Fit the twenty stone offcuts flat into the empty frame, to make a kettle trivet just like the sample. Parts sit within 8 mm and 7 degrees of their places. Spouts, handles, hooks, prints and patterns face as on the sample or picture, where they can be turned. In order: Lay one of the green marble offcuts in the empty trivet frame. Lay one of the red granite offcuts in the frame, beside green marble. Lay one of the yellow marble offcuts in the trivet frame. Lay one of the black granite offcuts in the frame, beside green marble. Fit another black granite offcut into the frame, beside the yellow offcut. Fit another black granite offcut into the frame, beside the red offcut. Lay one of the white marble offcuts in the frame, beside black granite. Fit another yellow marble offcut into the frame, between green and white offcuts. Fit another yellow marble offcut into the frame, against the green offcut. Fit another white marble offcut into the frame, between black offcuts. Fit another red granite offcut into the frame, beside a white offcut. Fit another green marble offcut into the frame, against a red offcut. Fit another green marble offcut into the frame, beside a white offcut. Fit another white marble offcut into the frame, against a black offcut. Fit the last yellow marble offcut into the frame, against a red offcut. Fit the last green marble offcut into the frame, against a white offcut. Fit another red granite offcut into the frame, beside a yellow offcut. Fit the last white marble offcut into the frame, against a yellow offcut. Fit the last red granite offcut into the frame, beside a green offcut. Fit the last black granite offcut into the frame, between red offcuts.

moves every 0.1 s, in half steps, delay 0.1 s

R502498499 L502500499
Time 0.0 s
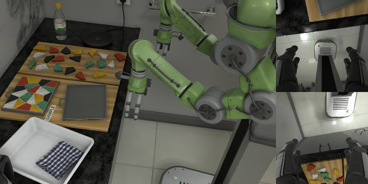C541 R545706558500600500473500404126t518426647i518574647m482574647r482426647e604669516 L513706471500600500527500596126t518574647i518426647m482426647r482574647e573661425

R498496501
R492490507
R480482513e480480513 Le500502500
R471472521 L502498499
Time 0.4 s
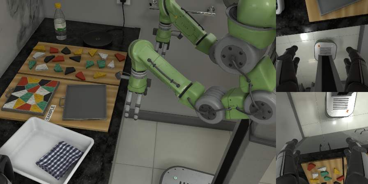C541 R544705559500600500473500404126t518426647i518574647m482574647r482426647e603669517 L513706471500600500527500596126t518574647i518426647m482426647r482574647e573661425

R461464529
R452458534
R453458531
R464464525
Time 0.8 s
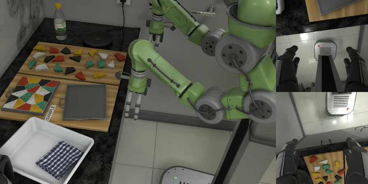C541 R534697566500600500473500404126t518426647i518574647m482574647r482426647e594662523 L513706471500600500527500596126t518574647i518426647m482426647r482574647e572661425

R476474518
R485482511
R495490503
R500496500
